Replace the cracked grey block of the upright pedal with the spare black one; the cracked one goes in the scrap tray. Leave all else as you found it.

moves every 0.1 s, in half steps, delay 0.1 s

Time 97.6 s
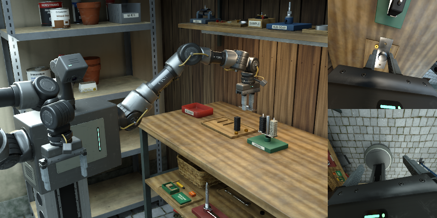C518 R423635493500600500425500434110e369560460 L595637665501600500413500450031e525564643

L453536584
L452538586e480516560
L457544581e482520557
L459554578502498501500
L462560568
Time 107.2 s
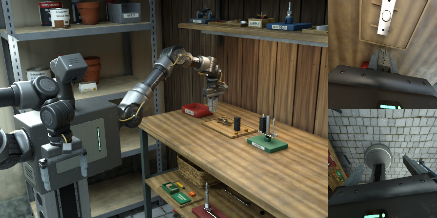C518 R423635493500600500425500434110e368560460 L560655724501600499413500450023e508571675

L446500593
L449500588
L455498578
L466498557
L478498536
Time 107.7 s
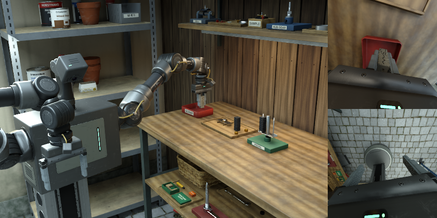C518 R423635493500600500425500434110e368560460 L547655747501600499413500450023e505581685

L490500515
hold
L500498500
hold
L500502500
L500512500
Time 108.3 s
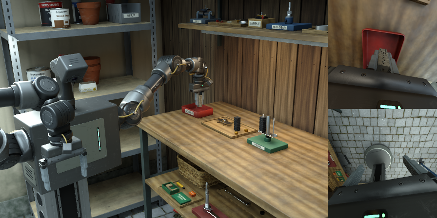C518 R423635493500600500425500434110e368560460 L545655750500600500413500450023e504584687

L500524500
L500538500
L501546498
L500538500
L500526500
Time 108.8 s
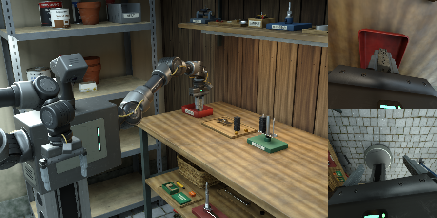C518 R423635493500600500425500434110e369560460 L545663750500600500413500450023e504587689

L498512499
L498504499500500500522
hold
hold
hold
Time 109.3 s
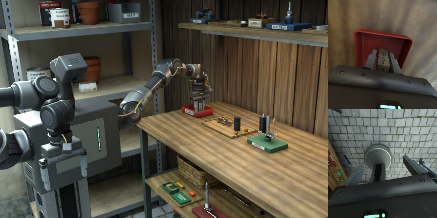C518 R423635493500600500425500434110e369560460 L545667750500600500413500450041e504588689

L500500500
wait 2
L500488500
L500472500
L500454500
L498444499
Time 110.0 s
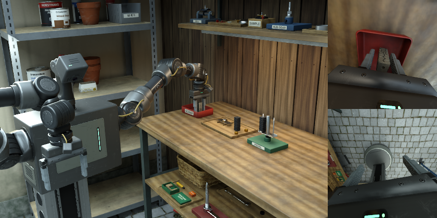C518 R423635493500600500425500434110e369560460 L545664750500600500413500450045e504587689

L498440499
L502444497
L511462481
L521480462
L534492439
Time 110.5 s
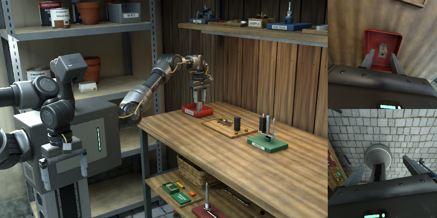C518 R423635493500600500425500434110e369560460 L546650749500600500413500450045e504581685

L544494421
L548496410e511462465
L550496406
L552498407
L551498409
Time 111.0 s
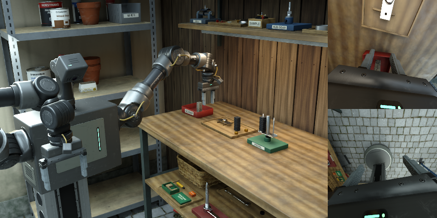C518 R423635493500600500425500434110e369560460 L557649728500600500413500450045e507570676

L552498407
L552496407500498500500
L552498407
L552498407
L552498407
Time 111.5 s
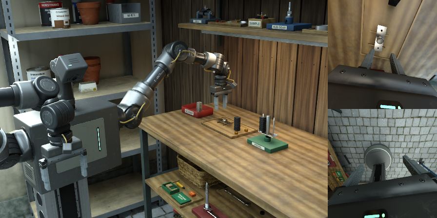C518 R423635493500600500425500434110e369560460 L571648703500600501414500450045e512565666

L550496411
L547496416
L540498424
L530498446
L518498467
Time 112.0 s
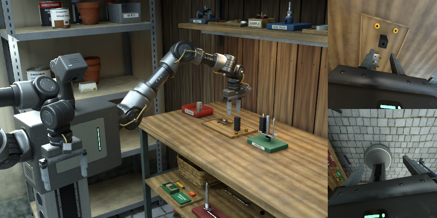C518 R423635493500600500425500434110e369560460 L584648679500600501414500450045e519564655

L509498484
hold
hold
L499500502
hold
hold
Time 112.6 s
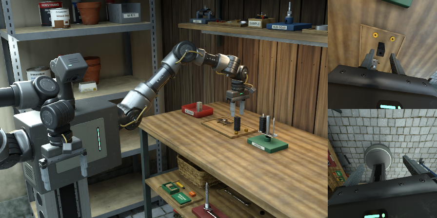C518 R423635493500600500425500434110e369560460 L586648675500600500414500450045e520564653

L502506505
L504516509
L502534508
L501552503
L500558500
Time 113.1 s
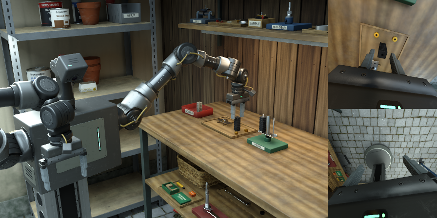C518 R423635493500600500425500434110e369560460 L587653676500600500414500450045e521566654

L500558500
L500544500
L498530499e505518516
L498514499e500512512
L500506500e500506504
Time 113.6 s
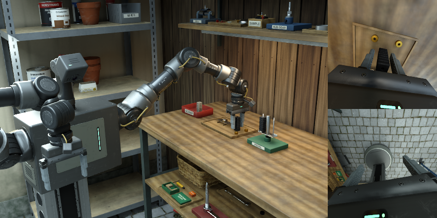C518 R423635493500600500425500434110e369560460 L587665676500600500414500450045e524572658

hold
L500500500500498500460
L500500500500498500460
L500500500500500500460
hold
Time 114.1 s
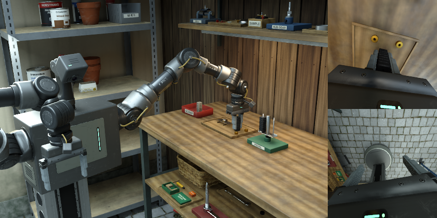C518 R423635493500600500425500434110e369560460 L587665676500600500414500449024e524573659

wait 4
L498488499
L500474496
L508460486
L516450472
L525442455
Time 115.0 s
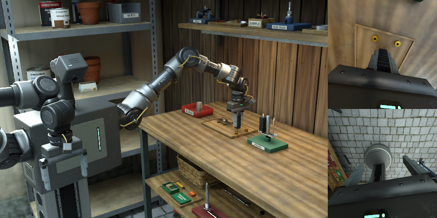C518 R423635493500600500425500434110e369560460 L588661675500600500414500449023e523571657

L535434442
L538432436
L536432435
L536430435498502499500
L537432434
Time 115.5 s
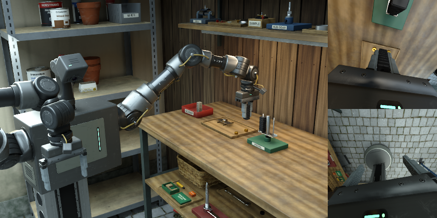C518 R423635493500600500425500434110e369560460 L596643660500600501414500449023e527566643

L541440431
L544452426
L547468419
L549486415
L546496421
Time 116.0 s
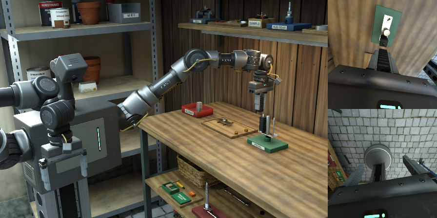C518 R423635493500600500425500434110e369560460 L607629640500600500413500450023e533569626

L542500429
L532500451
L518500471500502500500
L507500488
hold
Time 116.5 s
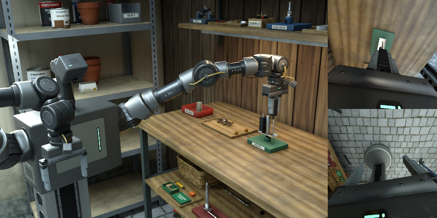C518 R423635493500600500425500434110e369560460 L617629624500600500413500450023e541580615

hold
hold
hold
L500500500
L500504500
L500508500
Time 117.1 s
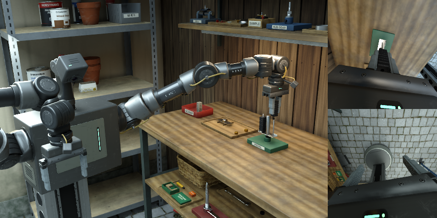C518 R423635493500600500425500434110e369560460 L617629623500600500413500451023e541581615

L499508502
L500508500
L498508499
L498510499e501502498
L500508500e501502498
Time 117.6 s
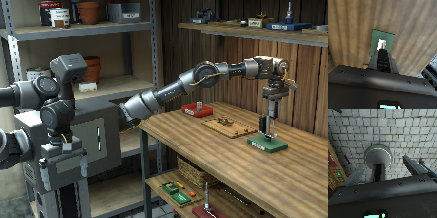C518 R423635493500600500425500434110e369560460 L617631623500600500413500451023e541581615

L500510500e502502501
L500508500
L500506500
hold
hold
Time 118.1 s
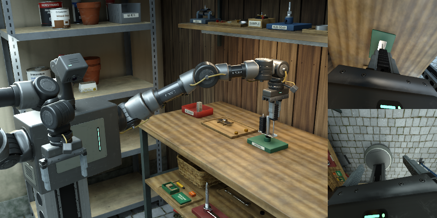C518 R423635493500600500425500434110e369560460 L617634623500600500413500451023e542581615

L498498499
hold
hold
hold
L500510500
L500522500
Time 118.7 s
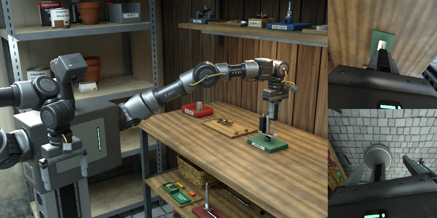C518 R423635493500600500425500434110e369560460 L617634623500600500413500451023e541581615

L500536500
L500544500
L499548502
L498546499
L500542500
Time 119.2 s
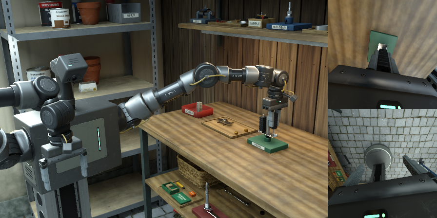C518 R423635493500600500425500434110e369560460 L617645623500600500413500451023e542582617

L500534500
L500526500
L500516500498500499522
L497508501
hold
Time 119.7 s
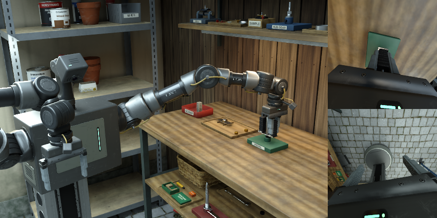C518 R423635493500600500425500434110e369560460 L617652623500600500413500451025e543583618

hold
hold
hold
L500486500
L500470500
L500454500e499498486
